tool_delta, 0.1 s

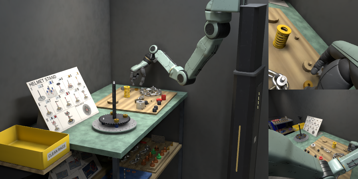R 17 700 2623, -3 100 -9, -99 -4 -9, 19, tips 19 30 148, 20 83 150, 8 52 89, -13 48 80. Camera 763, 0 27 96, 100 0 0

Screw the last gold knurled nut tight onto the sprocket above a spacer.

R491501508500500500499t500500500i500500500m500500500r500500500
